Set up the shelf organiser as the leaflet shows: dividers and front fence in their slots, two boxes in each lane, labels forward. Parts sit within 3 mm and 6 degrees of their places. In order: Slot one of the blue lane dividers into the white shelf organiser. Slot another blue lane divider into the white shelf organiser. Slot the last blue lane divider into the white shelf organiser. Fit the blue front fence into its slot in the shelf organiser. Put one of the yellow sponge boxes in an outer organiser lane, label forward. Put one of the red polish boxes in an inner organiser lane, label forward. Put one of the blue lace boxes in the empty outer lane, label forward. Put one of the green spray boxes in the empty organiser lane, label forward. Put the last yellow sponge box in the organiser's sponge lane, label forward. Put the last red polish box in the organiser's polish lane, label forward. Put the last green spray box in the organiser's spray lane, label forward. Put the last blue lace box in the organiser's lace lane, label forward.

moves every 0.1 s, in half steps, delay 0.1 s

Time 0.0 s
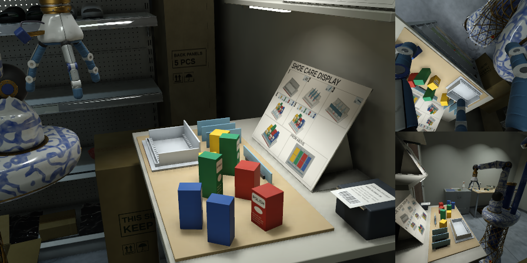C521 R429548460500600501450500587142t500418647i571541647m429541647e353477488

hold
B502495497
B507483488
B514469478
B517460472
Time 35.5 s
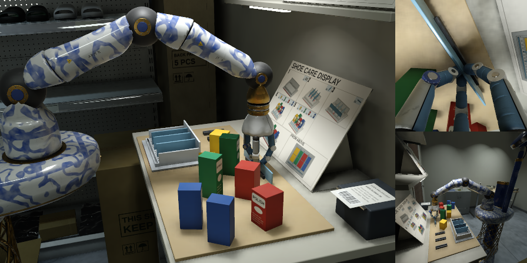C521 R538622510500600500570500429001t500495647i511507646m494505646e465523505

R500484500m512492492
R500464500i487492493
R500438500
R498416500t500511494i487491492m512492492
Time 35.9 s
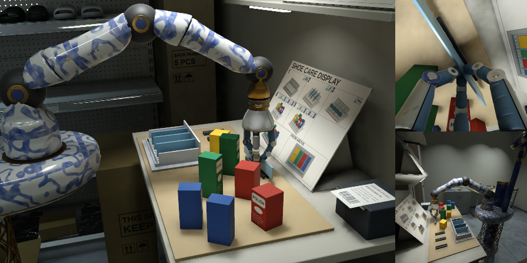C521 R538617510500600500570500429001t500495646i511507646m494504646e464522505

R492404502m513492491
R482402506t500512493i486491491
R458406516t500513492i484490490m515491489
R432412526500502500500t500513493
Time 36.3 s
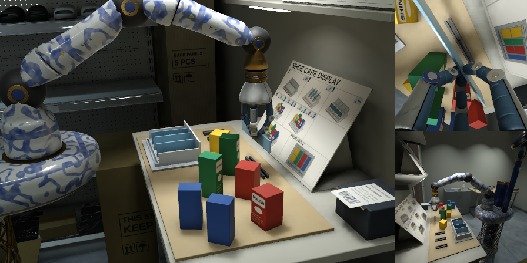C521 R535597511500600501570500429001t500495646i510507646m494504646e459512505

R406434535
R392460541500500500500
R386482543
R382494543502500500500
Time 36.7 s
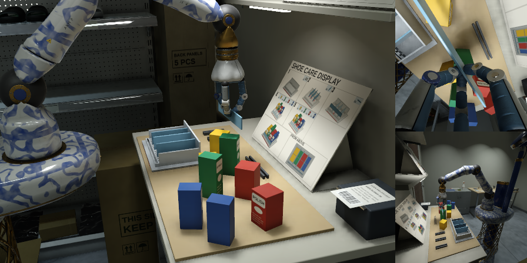C521 R515585519502600501570499429000t500495646i510507646m494504646e442493507

R382500545
R382502545
R384504545
R384510545
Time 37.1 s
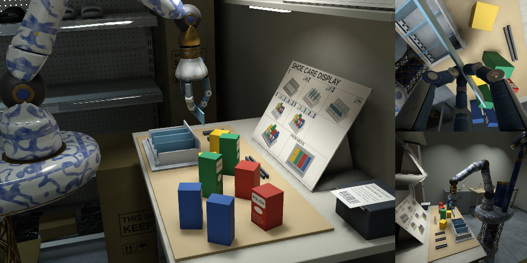C521 R491585528503600501570499428000t500495646i510507646m494504646e424482507

R382532545502500500500
R386554545
R398572539
R416582533
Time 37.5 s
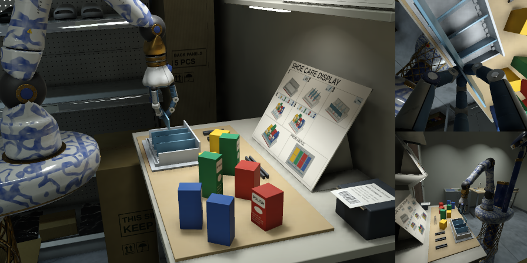C521 R466593538503600502570499428000t500495646i510507646m494504646e411477507

R446584520
R472578510
R488560504
R496538502
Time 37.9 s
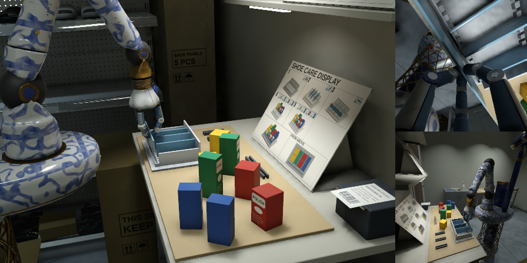C521 R456611541503600502570499428000t500495646i510507646m494504646e417481515

R500518500
hold
hold
hold
R502500500504500500500
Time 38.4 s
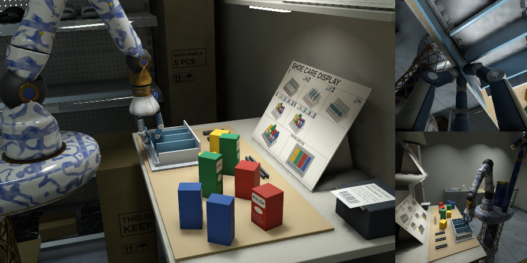C521 R456614542503600502570500428000t500495646i510507646m494504646e419482516

R506504502512498500500
R506506502514498500500
R504506500510498502500
R502506500506500502500
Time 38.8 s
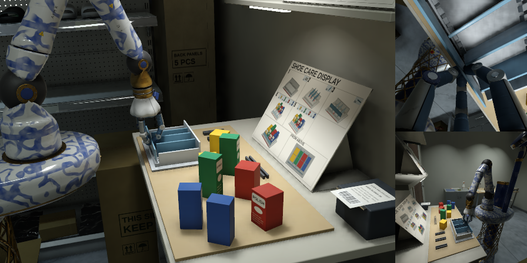C521 R457615542502600509571505429000t500495646i510507646m494504646e422482513

R502508502
R500510500
R500510498
R500508496
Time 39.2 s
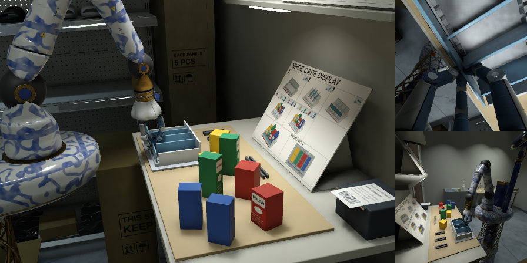C521 R457616542502599511570506429000t500495646i510507646m494504646e424483513

R502506494
R502504496498500498500
R500506498496500498500
R498506502494500498500
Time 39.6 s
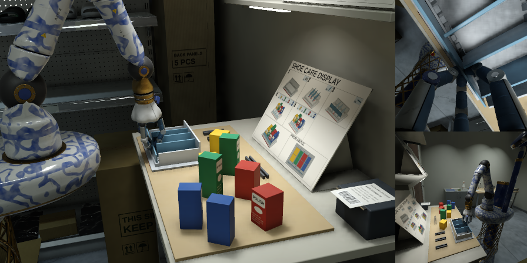C521 R457618541502599510570506429000t500495646i510507646m494504646e425484513

R500508502494500498500
R500508502
R500508502498500500500
R500506502
